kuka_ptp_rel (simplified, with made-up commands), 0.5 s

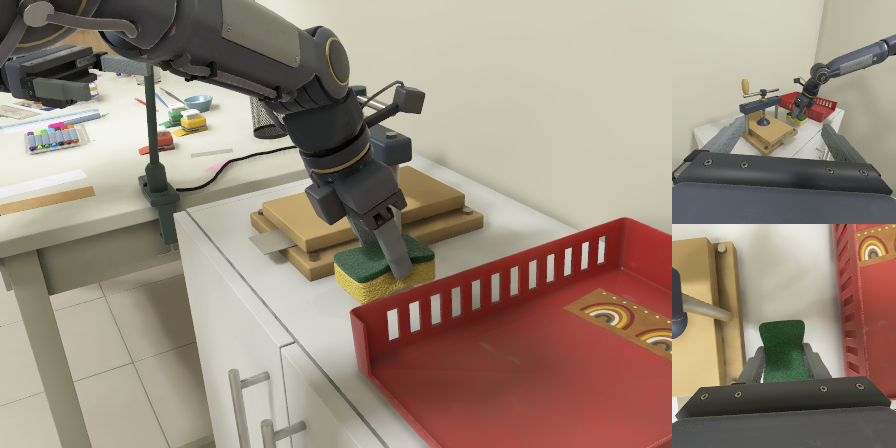R joints 6 46 25 83 123 -49 43, 616 -146 50, 35 0 -94, 0 -100 0, 51. L joints 25 9 -8 129 85 70 30, 426 198 211, 64 -76 -7, -77 -64 -1, 110. Torso joints 429. Camera 287 -719 396, 39 82 -42, 89 -46 -7

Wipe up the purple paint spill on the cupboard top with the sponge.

R: PTP_REL {A1 0.18, A2 7.47, A3 1.46, A4 -15.79, A5 2.10, A6 -5.39, A7 -9.29}
R: GRIP(50.0)
L: PTP_REL {A1 0.03, A2 -0.06, A3 -0.02, A4 0.06, A5 -0.02, A6 0.04, A7 -0.03}
